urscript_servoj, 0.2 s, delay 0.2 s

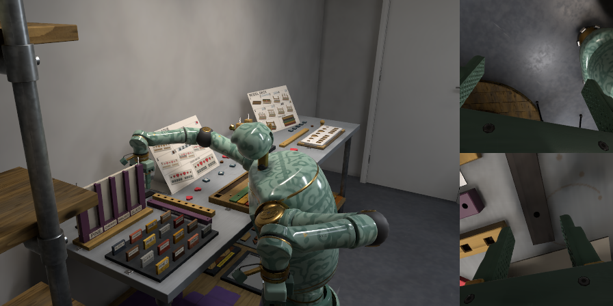R joints 130 34 -111 59 -107 110 -68, 683 -309 66, 0 0 -100, 82 -57 0, 52. L joints 87 147 -60 119 154 -116 17, 175 562 123, 0 0 -100, 0 -100 0, 110. Torso joints 129. Base. Camera 266 1349 839, 2 -94 -35, -100 -2 0
servoj([2.2637, 0.5918, -1.9318, 1.0358, -1.8675, 1.9121, -1.1812]) # right
rq_move(134) # right
servoj([1.5206, 2.5743, -1.0437, 2.0799, 2.6927, -2.0325, 0.2971]) # left
rq_move(0) # left
set_torso([0.129])
set_base([0.000, 0.000, 0.0000])

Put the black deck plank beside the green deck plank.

servoj([2.2420, 0.5960, -1.9249, 1.0477, -1.8685, 1.8882, -1.1642]) # right
servoj([1.5207, 2.5745, -1.0425, 2.0823, 2.6902, -2.0315, 0.2987]) # left
set_base([0.000, 0.000, 0.0001])
